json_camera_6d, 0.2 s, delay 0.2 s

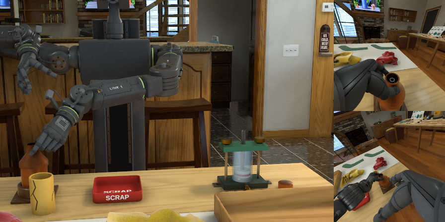R -384 -91 1313, 73 66 -17, -57 45 -69, 81, tips 13 -10 103, 18 89 104, 3 90 105, -11 90 102, -24 88 86. L -356 105 1150, -66 75 -3, -21 -15 97, 16, tips 18 -20 104, 13 -58 105, 6 -38 53, -8 -36 47, -18 -35 43. Base. Camera 447, -1 -98 -19
{"right": {"position": [-0.384, -0.091, 1.313], "rotation": [0.381, -0.601, -0.702, -0.566, 0.449, -0.692], "gripper": 0.081, "thumb": [0.013, -0.010, 0.103], "index": [0.018, 0.089, 0.104], "middle": [0.003, 0.090, 0.105], "ring": [-0.011, 0.090, 0.102], "little": [-0.024, 0.088, 0.086]}, "left": {"position": [-0.356, 0.105, 1.150], "rotation": [-0.724, -0.641, -0.254, -0.208, -0.148, 0.967], "gripper": 0.016, "thumb": [0.018, -0.020, 0.104], "index": [0.013, -0.058, 0.105], "middle": [0.006, -0.038, 0.053], "ring": [-0.008, -0.036, 0.047], "little": [-0.018, -0.035, 0.043]}, "base": [0.000, 0.000, 0.000]}

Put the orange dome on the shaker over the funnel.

{"right": {"position": [-0.384, -0.090, 1.312], "rotation": [0.381, -0.600, -0.704, -0.565, 0.451, -0.690], "gripper": 0.081, "thumb": [0.013, -0.010, 0.103], "index": [0.018, 0.089, 0.104], "middle": [0.003, 0.090, 0.105], "ring": [-0.011, 0.090, 0.102], "little": [-0.024, 0.088, 0.086]}, "left": {"position": [-0.357, 0.114, 1.152], "rotation": [-0.728, -0.630, -0.269, -0.212, -0.167, 0.963], "gripper": 0.001, "thumb": [0.017, -0.050, 0.093], "index": [0.018, -0.028, 0.092], "middle": [0.006, -0.038, 0.053], "ring": [-0.009, -0.036, 0.047], "little": [-0.018, -0.034, 0.043]}, "base": [0.000, 0.000, 0.000]}
